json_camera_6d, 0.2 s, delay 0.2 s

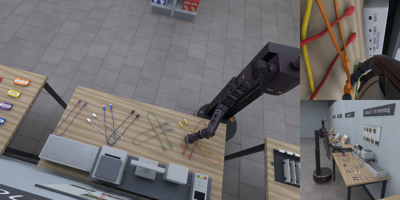R 280 297 1411, -63 -9 77, -58 72 -39, 2, tips 15 27 90, 17 47 92, 5 36 57, -8 34 51, -17 33 46. Base. Camera 2210, 6 -43 -90
{"arm": {"position": [0.280, 0.297, 1.411], "rotation": [0.518, 0.691, 0.504, -0.579, 0.718, -0.388], "gripper": 0.002, "thumb": [0.015, 0.027, 0.090], "index": [0.017, 0.047, 0.092], "middle": [0.005, 0.036, 0.057], "ring": [-0.008, 0.034, 0.051], "little": [-0.017, 0.033, 0.046]}, "base": [0.000, 0.000, 0.000]}

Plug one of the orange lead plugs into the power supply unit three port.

{"arm": {"position": [0.334, 0.290, 1.350], "rotation": [0.551, 0.528, 0.645, -0.313, 0.848, -0.427], "gripper": 0.000, "thumb": [0.017, 0.045, 0.080], "index": [0.019, 0.031, 0.079], "middle": [0.005, 0.036, 0.054], "ring": [-0.008, 0.034, 0.049], "little": [-0.017, 0.033, 0.044]}, "base": [0.000, 0.000, 0.000]}
